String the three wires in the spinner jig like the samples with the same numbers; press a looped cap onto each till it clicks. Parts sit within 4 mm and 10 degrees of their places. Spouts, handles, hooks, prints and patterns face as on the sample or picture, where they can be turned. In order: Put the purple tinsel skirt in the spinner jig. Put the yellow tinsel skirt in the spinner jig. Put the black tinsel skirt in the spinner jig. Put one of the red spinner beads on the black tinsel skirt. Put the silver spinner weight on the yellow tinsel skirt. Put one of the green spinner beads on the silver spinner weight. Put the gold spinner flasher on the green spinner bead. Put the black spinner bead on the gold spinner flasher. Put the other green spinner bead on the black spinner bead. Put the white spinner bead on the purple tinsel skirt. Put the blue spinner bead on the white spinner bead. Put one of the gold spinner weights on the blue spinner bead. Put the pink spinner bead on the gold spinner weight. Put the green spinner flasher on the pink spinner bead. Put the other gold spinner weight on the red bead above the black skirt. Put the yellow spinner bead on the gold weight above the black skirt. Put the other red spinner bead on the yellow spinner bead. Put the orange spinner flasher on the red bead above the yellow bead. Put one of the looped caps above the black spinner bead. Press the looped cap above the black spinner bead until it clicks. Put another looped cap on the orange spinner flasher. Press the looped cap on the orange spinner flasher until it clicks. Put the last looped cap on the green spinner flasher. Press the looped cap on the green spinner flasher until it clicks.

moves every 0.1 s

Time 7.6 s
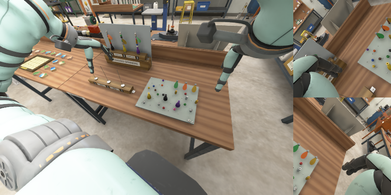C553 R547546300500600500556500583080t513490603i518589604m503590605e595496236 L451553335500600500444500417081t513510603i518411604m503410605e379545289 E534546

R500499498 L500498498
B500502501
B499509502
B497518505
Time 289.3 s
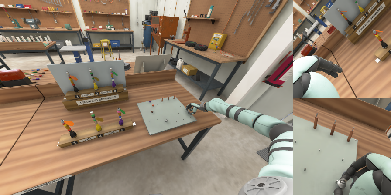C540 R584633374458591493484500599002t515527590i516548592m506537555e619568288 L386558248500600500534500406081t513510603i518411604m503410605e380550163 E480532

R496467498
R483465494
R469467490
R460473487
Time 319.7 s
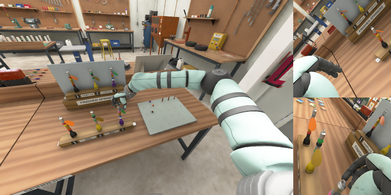C540 R467597341487595472410501543014t514521590i514558592m505536563e563541323 L386558248501600500534500406081t513510603i518411604m503410605e381550163 E480532

hold
R502499499
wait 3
Rt500505500i500495500
hold
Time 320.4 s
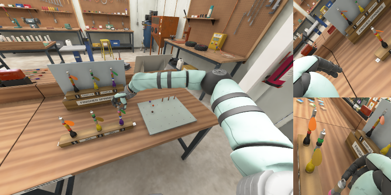C540 R467597341487595472410501543012t514522591i514557592m505536563e563541323 L386558248501600500534500406081t513510603i518411604m503410605e381550163 E480532

Ri500495500
Ri501495500
Ri501495500
Rt500502500i500495500
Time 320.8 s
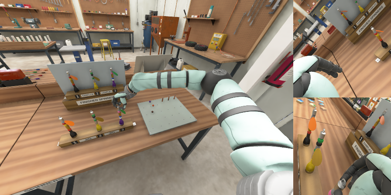C540 R467597341487595472410501543005t514526591i515551592m505536563e563541323 L386558248501600500534500406081t513510603i518411604m503410605e381550163 E480532

Rt500503500i500495500
Rt500498500i500498500
Rt500499499i500499499m500500499
Rm500500498
hold
Ri500498499
Rm500500499
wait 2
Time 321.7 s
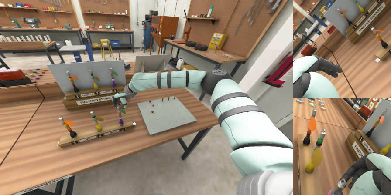C540 R467597341487595472410501543004t514525590i515548592m505536560e563541322 L386558248501600500534500406081t513510603i518411604m503410605e381550163 E480532

R502496499
R502495499
Ri500499499
R501497499
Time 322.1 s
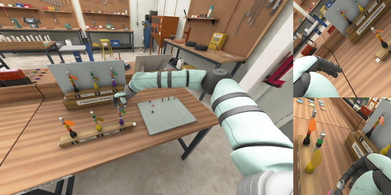C540 R467596341487595472410501543004t514525590i515549592m505536560e564541322 L386558248501600500534500406081t513510603i518411604m503410605e381550163 E480532

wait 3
Ri500499500
Rt500499500i500501500
Rt500498500i500502500
Rt500497500i500502500
Rt500497500i500503500
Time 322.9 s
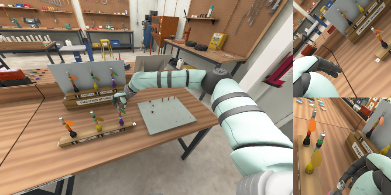C540 R467596341487595472410501543008t514523590i515551592m505536560e563540322 L386558248501600500534500406081t513510603i518411604m503410605e381550163 E480532

Rt500495500i499508500m500500501
Rt500498501m500500502
hold
Rt500501500
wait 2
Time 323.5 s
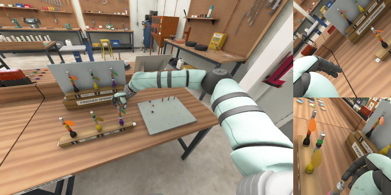C540 R467596341487595472410501543014t514521590i514558592m505536562e563540322 L386558248501600500534500406081t513510603i518411604m503410605e381550163 E480532

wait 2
R502498500
R504496504
R507493509
R512489514500502501500
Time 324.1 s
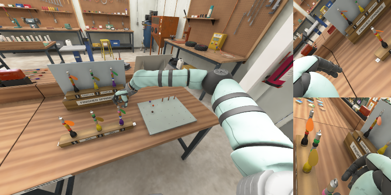C540 R469594344487595472410500543014t514521590i514558592m505536562e564541322 L386558248501600500534500406081t513510603i518411604m503410605e381550163 E480532

R518486517500506501500
R522485512499510501500
R525486505498514502500
R526488501498516502500e524479490
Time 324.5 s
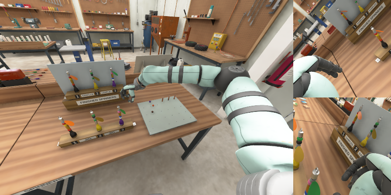C540 R478589349480594473419499559014t514521590i514558592m505536562e572537320 L386558248501600500534500406081t513510603i518411604m503410605e381550163 E480532

R525489498499516502500e522478489
R524489498499517502500
R524489498498517502500
R524490498497516502500
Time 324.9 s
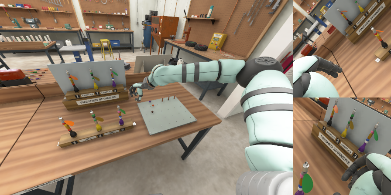C540 R489584348470593477437498577014t514521590i514558592m505536562e583528315 L386558248501600500534500406081t513510603i518411604m503410605e381550163 E480532

R524490498498516501500
R524490498498516501500
R523490498498515502500
R520491498498513501500
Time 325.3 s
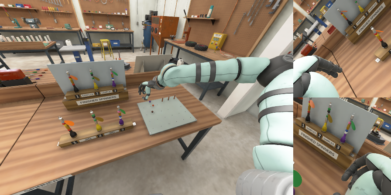C540 R498580348463591483457499590014t514521590i514558592m505536562e591523308 L386558248501600500534500406081t513510603i518411604m503410605e381550163 E480532

R516493498499511501500
R511495498499508501500
R507496499499505500500
hold
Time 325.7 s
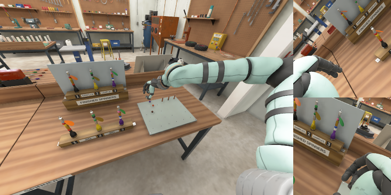C540 R502579348460591485467500594014t514521590i514558592m505536562e595522305 L386558248500600500534500406081t513510603i518411604m503410605e381550163 E480532

hold
R501499499
hold
hold
